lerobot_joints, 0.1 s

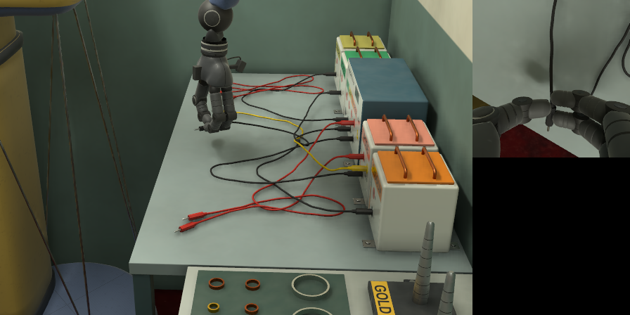R joints 87 44 -122 129 -67 -20 -131, 478 -229 60, -5 -3 -100, 54 -84 0, 0, tips 0 -12 158, 15 9 159, -15 13 160. Torso joints 879. Base. Camera 604 -1704 682, -4 90 -43, 100 5 0
{"j1.pos": 86.9, "j2.pos": 43.7, "j3.pos": -121.7, "j4.pos": 129.0, "j5.pos": -66.6, "j6.pos": -20.1, "j7.pos": -131.1, "grip.pos": 0, "thumb_x.pos": 0.0, "thumb_y.pos": -11.9, "thumb_z.pos": 158.1, "index_x.pos": 15.2, "index_y.pos": 8.7, "index_z.pos": 158.5, "middle_x.pos": -15.2, "middle_y.pos": 12.9, "middle_z.pos": 159.7, "t1.pos": 878.5, "forward.pos": 0.0, "left.pos": 0.0, "turn_left.pos": 0.0}

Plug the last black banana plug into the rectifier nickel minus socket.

{"j1.pos": 89.1, "j2.pos": 43.4, "j3.pos": -119.6, "j4.pos": 128.9, "j5.pos": -67.5, "j6.pos": -15.8, "j7.pos": -110.7, "grip.pos": 0, "thumb_x.pos": 0.0, "thumb_y.pos": 8.7, "thumb_z.pos": 143.6, "index_x.pos": 15.2, "index_y.pos": -6.3, "index_z.pos": 150.0, "middle_x.pos": -15.2, "middle_y.pos": -6.6, "middle_z.pos": 149.2, "t1.pos": 879.1, "forward.pos": -0.1, "left.pos": 0.0, "turn_left.pos": 0.0}
